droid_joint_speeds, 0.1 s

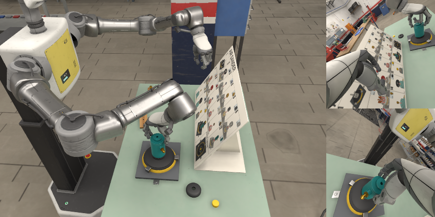R joints 73 57 -67 91 125 -98 -104, 577 -247 147, 0 1 -100, -90 43 0, 62, tips 12 11 134, 26 89 135, 7 89 135, -11 44 71. L joints 65 43 -37 92 79 -79 -5, 731 139 253, 0 0 -100, -54 84 0, 15, tips 16 -29 122, 18 -72 124, 7 -47 80, -11 -44 71. Torso joints 784. Base. Camera 729 -917 910, -13 74 -66, 99 14 -4

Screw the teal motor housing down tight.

[0.02, -0.04, -0.07, -0.06, 0.00, -0.03, -0.18, 0.49, 0.002, 0.011, 0.000, 0.000, -0.021, 0.000, 0.000, -0.016, 0.000, 0.000, 0.000, 0.000, -0.03, -0.01, -0.01, 0.01, -0.02, 0.02, 0.00, 0.86, 0.000, 0.000, 0.000, 0.000, 0.000, 0.000, 0.000, 0.000, 0.000, 0.000, 0.000, 0.000, 0.019, 0.000, 0.000, 0.00]
